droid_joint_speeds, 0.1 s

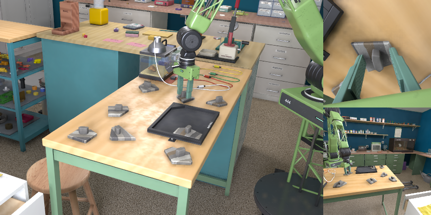R joints 11 33 122 0 25 -27, 698 -128 16, 0 0 -100, 27 -96 0, 46. Torso joints 588. Base. Camera 1306 1069 554, -36 -84 -41, -93 37 6

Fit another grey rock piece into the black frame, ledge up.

[0.00, 0.00, 0.00, 0.00, 0.00, 0.00, 0.56, 0.000, 0.000, 0.000, 0.00]
